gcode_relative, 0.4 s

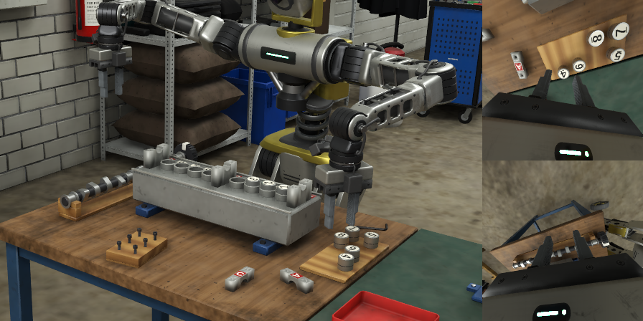R 389 -350 227, 0 0 -100, -100 0 0, 40. L 452 457 111, 0 -1 -100, -92 40 0, 42. Base. Camera 1742 1293 738, -72 -62 -31, -66 75 4

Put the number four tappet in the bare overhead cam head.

T2 G91 G1 X2.3 Y19.5 Z-30.3 A-0.2 B0.2 C-2.8 S41.6
